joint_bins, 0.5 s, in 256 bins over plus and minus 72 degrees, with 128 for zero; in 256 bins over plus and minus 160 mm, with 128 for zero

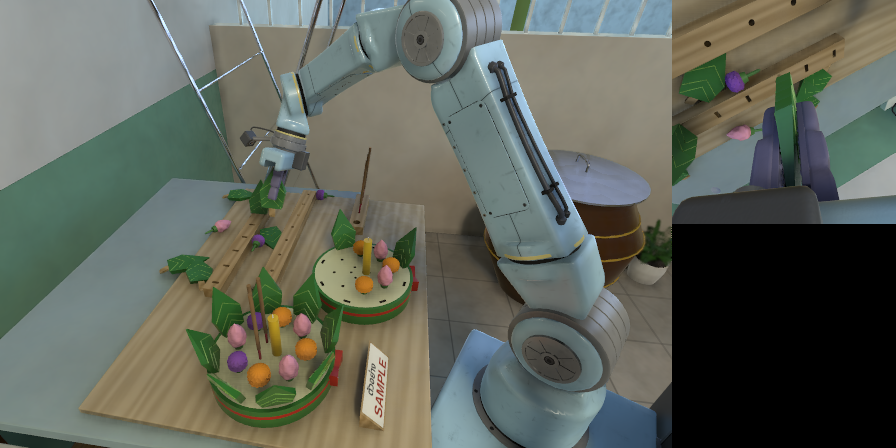R joints 10 31 -4 90 8 78 110, 594 -31 171, 4 43 -90, -37 84 39, 9. Torso joints 440. Base. Camera 121 448 547, 47 -68 -56, -82 -57 1

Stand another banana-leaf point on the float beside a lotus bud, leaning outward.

139 107 120 162 133 115 117 23 128 128 128 128
